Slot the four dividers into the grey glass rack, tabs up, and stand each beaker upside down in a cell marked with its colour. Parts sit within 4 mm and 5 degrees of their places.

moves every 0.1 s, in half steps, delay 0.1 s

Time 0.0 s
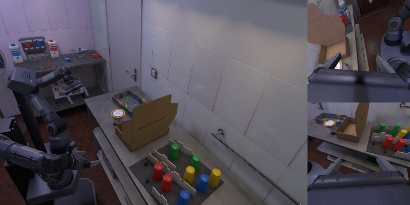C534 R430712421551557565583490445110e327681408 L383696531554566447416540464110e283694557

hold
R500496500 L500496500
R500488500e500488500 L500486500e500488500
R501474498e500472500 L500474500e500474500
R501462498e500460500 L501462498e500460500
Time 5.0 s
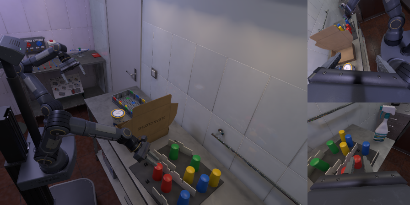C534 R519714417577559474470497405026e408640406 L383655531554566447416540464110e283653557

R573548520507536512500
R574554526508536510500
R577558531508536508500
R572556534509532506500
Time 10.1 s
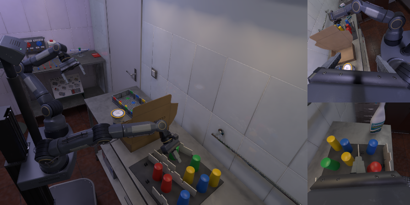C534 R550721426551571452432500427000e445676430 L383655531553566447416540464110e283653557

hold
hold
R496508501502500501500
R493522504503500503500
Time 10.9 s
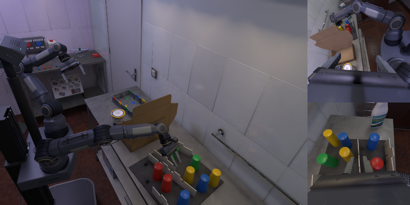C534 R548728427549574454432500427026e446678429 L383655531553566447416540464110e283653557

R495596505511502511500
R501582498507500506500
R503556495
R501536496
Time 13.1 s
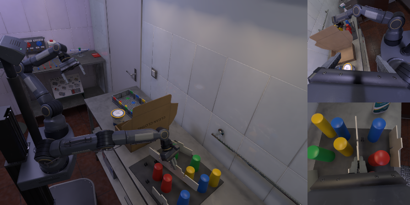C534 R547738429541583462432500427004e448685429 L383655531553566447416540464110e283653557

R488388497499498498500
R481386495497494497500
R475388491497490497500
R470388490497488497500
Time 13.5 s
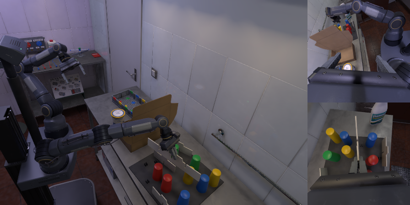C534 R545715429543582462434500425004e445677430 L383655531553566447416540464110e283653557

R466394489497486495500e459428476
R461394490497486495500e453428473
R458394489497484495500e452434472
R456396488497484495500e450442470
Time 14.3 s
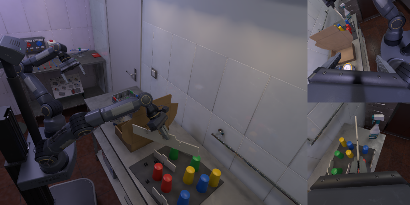C534 R528671424556577468451500413004e426650418 L383655531553566447416540464110e283653557

R444402485498486493500
R446408485499488496500
R452418487499490498500
R463436490499494498500
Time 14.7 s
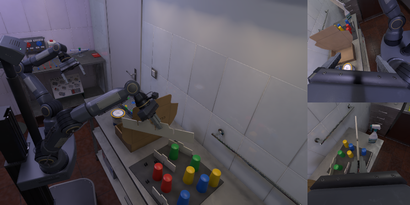C534 R517652421562574473460500408004e415642413 L383655531553566447416540464110e283653557

R477460494
R487478494500498500500
hold
hold
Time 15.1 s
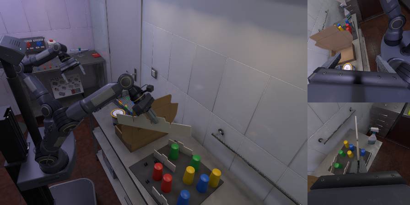C534 R513644420563574475462500407004e412641413 L383655531553566447416540464110e283653557

hold
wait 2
B500501501
B501506505
B503515511
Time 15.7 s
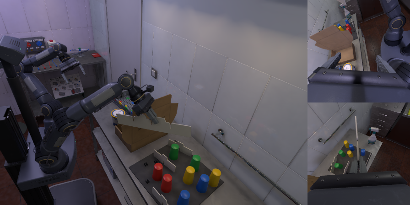C534 R513645420563574475462500407004e412641413 L383655531553566447416540464110e283653557

B504525518
B505534525
B506542531
B507549536
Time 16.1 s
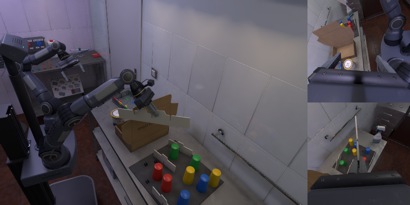C534 R514645438564574478467500406004e413641426 L379655542556566450417540460110e277653563

B508557542
R495496503 B509563546
B509566548
B509570551
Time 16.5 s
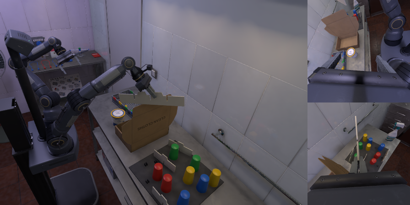C534 R511645481566574485478500402004e413641457 L365655569561566456423540451110e261653578

B509571553
B509572553
B509573554
B509571552
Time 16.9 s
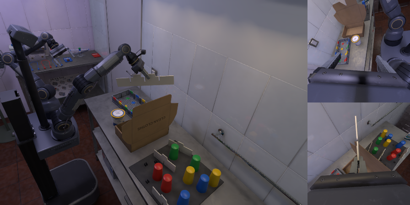C534 R500644535568574495493500400004e406640497 L342655601567566466431540440110e239653594

R496496501501500498500 B509566549
B509562546
B508558543
B507550537
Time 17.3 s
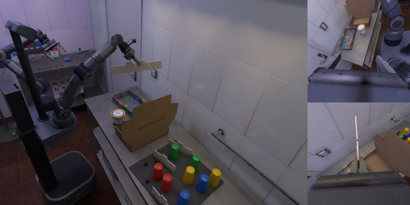C534 R482644586568573505507500400004e394640535 L316655628572565476440540430110e214653606

R499500496 B506543532
B506535526
B505528520
B503517513
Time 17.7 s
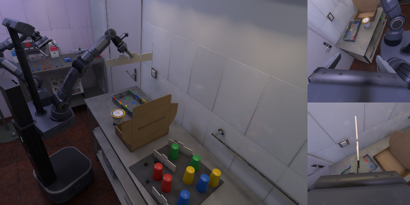C534 R467644615567573511516500401004e384640558 L298655642574565482447540425110e198653612

B501508506
hold
R502498494
hold
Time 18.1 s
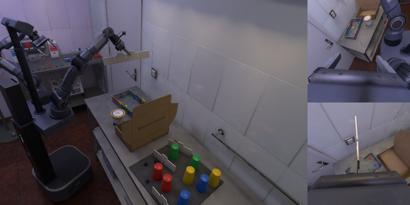C534 R461644626567573513519500402004e381640564 L291655648574565485449540424110e193653614

hold
hold
hold
hold
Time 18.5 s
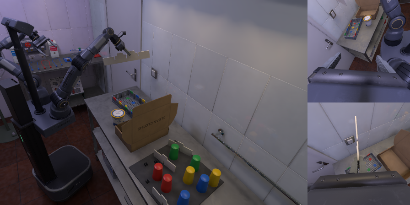C534 R461644626567573513519500402004e381640564 L292655647574566485449540424110e194653614

R502512494500504500500
R504528493499508502500
R508556486499516502500
R511578482501524504500
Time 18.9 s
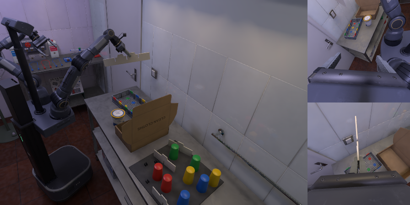C534 R462649625567574510515500401004e381640563 L292655647574566485449540424110e194653614

R515596477501532504500
R516602478500538506500
R514598479500540506500
R512592480500540506500
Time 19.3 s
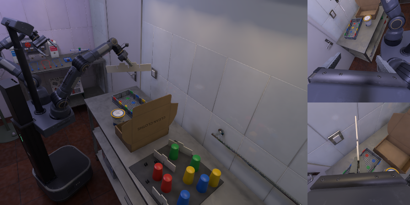C534 R466669621565576495491500400004e382641562 L292655647574566485449540424110e194653614

R510590480500540506500
R510586480500538506500
R507586481502538507500
R507588483503540505500
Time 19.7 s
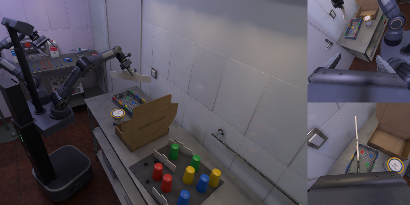C534 R468688617557579477463500407004e387645567 L292655647574566485449540424110e194653614

R507592483503540505500
R504596485503538505500
R504604485505538505500
R504608486505538505500
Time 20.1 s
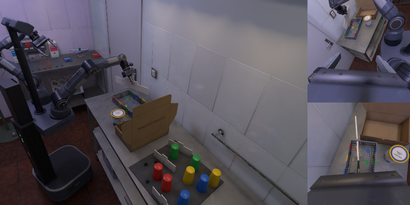C534 R470708614546581464439500421004e393652574 L292655647574566485449540424110e194653614

R503604490503528503500
R500594494501518502500
R499568496502508501500
R499544498
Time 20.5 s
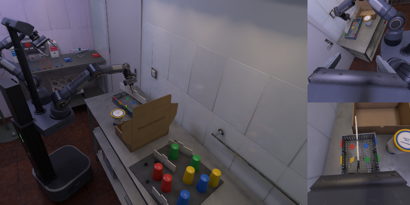C534 R470729613537583458425500434004e399661579 L292655647574566485449540424110e194653614

R499518498500500500500
hold
R498498499
hold
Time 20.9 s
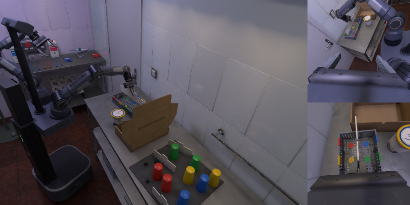C534 R471733613537583458425500434004e400664580 L292655647574566485449540424110e193653614

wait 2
R498510499
R498522501
R498536501
R499542502
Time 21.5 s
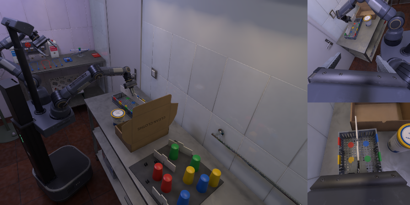C534 R470735613537583458425500434004e401665580 L292655647574566485449540424110e193653614

R498548499
R498552499
R499554498
R499558498
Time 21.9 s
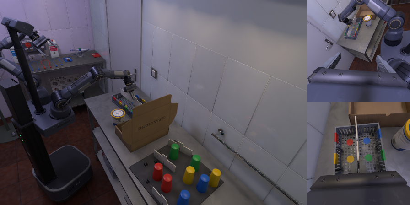C534 R470744613537583458425500434004e402668582 L292655647574566485449540424110e193653614

R499548498
R498534499
R498514499
hold
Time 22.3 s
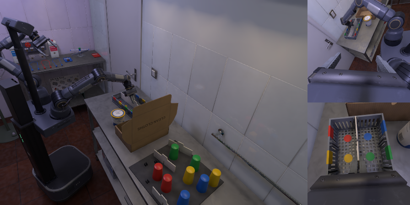C534 R470756613537583458425500434004e404673583 L292655647574566485449540424110e193653614

hold
hold
R498500499501500498522
hold
hold
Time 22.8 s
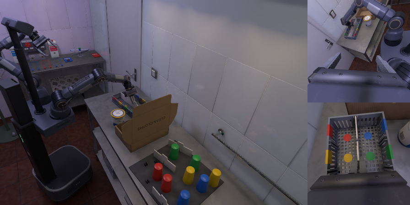C534 R470756613537583458425500434004e405673583 L292655647574566485449540424110e193653614

hold
hold
hold
hold
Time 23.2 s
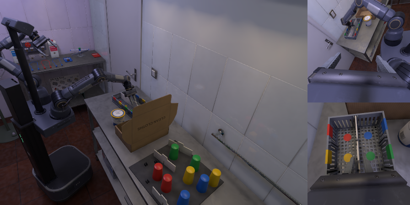C534 R470756613537583458425500434026e405673583 L292655647574566485449540424110e194653614

hold
R501490498
R501478498
R499456498
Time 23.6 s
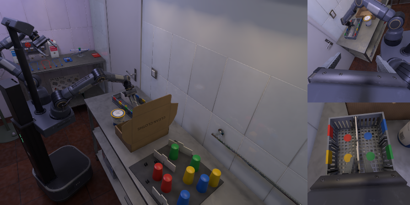C534 R470756613537583458425500434026e404673583 L292655647574566485449540424110e193653614

R499430496
R499406489498500499500
R501390482497498497500
R502386471493496494500
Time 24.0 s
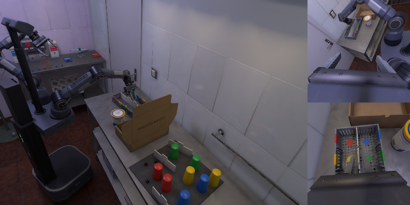C534 R471740612538582458425500434026e402667581 L292655647574566485449540424110e193653614

R504388464491494494500
R505388458490494491500
R505392452490492491500
R506394446489492489500
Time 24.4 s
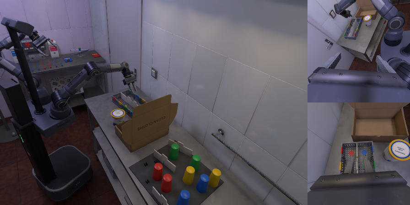C534 R471720606543578455427500431026e396656574 L292655647574566485449540424110e193653614

R505396441489492489500
R507396438489492489500
R507400436489492489500
R508400432489492489500
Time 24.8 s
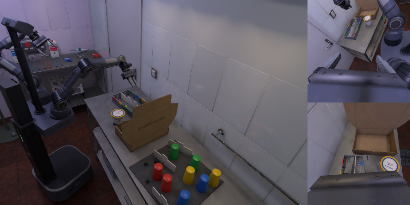C534 R473696593553570452432500426026e389647566 L292655647574566485449540424110e194653614

R506402431489492489500
R507404429491492489500
R507404427491492487500
R506410431492494490500
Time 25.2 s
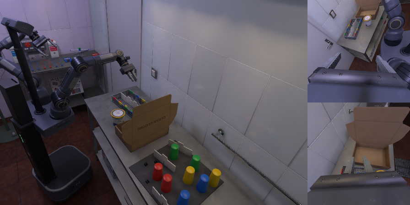C534 R475676579561562451437500422026e382640557 L292655647574566485449540424110e194653614

R505416435494496492500
R504432447495496495500
R501454465497498495500
R501476482
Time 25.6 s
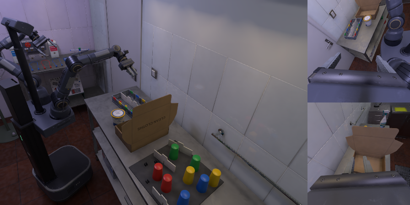C534 R476660567566557450440500420026e376637549 L292655647574566485449540424110e194653614

R500490492
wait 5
R498500499
hold
hold
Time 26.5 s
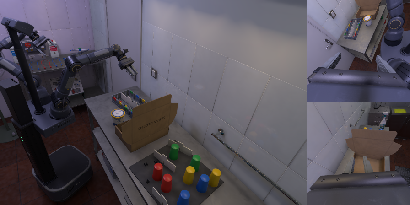C534 R476658565566556450440500420026e375636549 L292655647574566485449540424110e194653614

hold
B500499500
B498494500
B496488500
R502500494500498500500 B494481500
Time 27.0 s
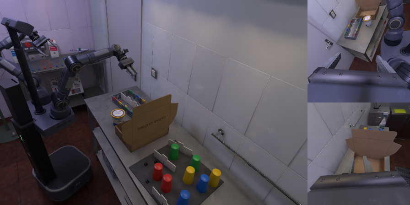C534 R477658565566556450440500420026e376636548 L292655647574565485449540424110e194653613

B492474500
R501500496500500500500 B489467499
B487461499
B486457499
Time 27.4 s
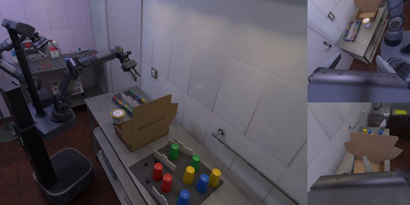C534 R484658554566556450440500420026e382636539 L300655636574565485449540424110e200653604

B485450500
B484447499
B481441499
B480437499
